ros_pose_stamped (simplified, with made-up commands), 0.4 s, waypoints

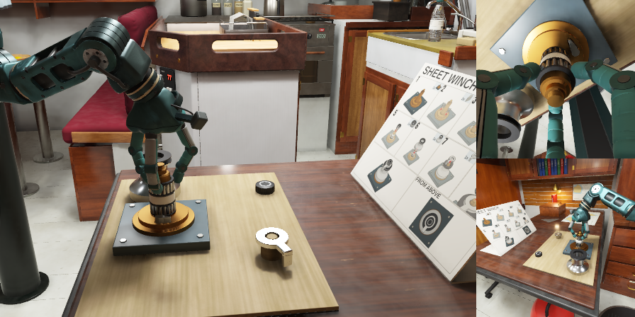R 454 -72 110, 0 0 -100, -86 -50 0, 40, tips 0 -28 152, 25 14 152, -24 14 152. Base. Camera 630 -761 417, -5 93 -36, 100 6 -1
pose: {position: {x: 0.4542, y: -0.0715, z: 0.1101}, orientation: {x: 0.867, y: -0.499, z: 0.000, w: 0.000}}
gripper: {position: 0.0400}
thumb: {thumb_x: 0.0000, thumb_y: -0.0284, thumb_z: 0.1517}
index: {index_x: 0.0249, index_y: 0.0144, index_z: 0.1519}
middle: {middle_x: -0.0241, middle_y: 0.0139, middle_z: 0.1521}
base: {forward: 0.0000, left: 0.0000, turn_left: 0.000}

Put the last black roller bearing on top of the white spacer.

pose: {position: {x: 0.4541, y: -0.0716, z: 0.1137}, orientation: {x: 0.867, y: -0.499, z: 0.001, w: 0.000}}
gripper: {position: 0.0429}
thumb: {thumb_x: 0.0000, thumb_y: -0.0305, thumb_z: 0.1519}
index: {index_x: 0.0261, index_y: 0.0150, index_z: 0.1519}
middle: {middle_x: -0.0251, middle_y: 0.0139, middle_z: 0.1521}
base: {forward: 0.0000, left: 0.0002, turn_left: 0.000}
